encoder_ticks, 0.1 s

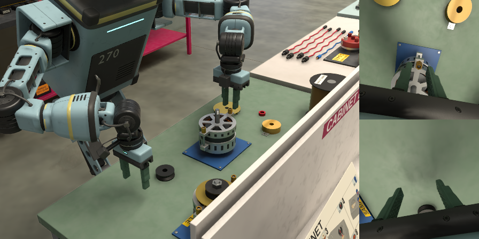R joints 94 56 -78 102 77 -86 -46, 496 -318 62, 0 0 -100, -100 -1 0, 68. L joints 116 22 -93 86 -90 87 -27, 543 85 144, 0 0 -100, 100 -3 0, 29. Torso joints 408. Base. Camera 1195 -890 784, -58 64 -51, 76 65 -5
3118,2690,1162,3209,2920,1072,1527,68,3368,2295,991,3025,1023,3041,1737,29,408,0,0,2048

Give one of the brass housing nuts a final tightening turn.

3119,2690,1162,3209,2921,1072,1527,68,3358,2294,979,3024,1015,3024,1745,29,408,0,0,2048
